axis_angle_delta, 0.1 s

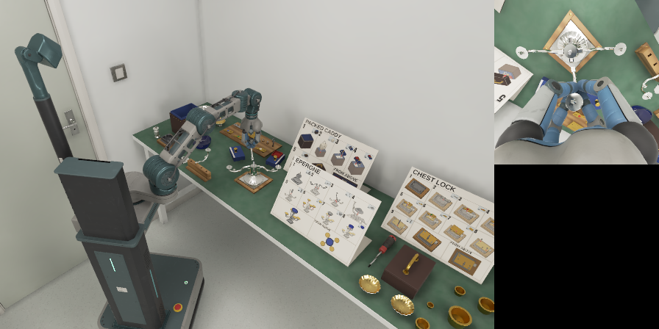R 430 -480 993, 0 0 -100, 61 79 0, 0, tips 0 -9 158, 14 0 159, 0 9 159, -17 0 157. Base. Camera -1013 -677 2001, 78 12 -62, 15 -99 0

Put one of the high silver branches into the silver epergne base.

position: 0.6 2.4 0.3; rotation: 0.00 0.01 -1.00 5.1; thumb: 0.0 0.4 -0.2; index: -0.8 0.0 -0.3; middle: 0.0 -0.6 -0.3; ring: 0.3 0.0 -0.1
base: 0.0 0.0 0.0
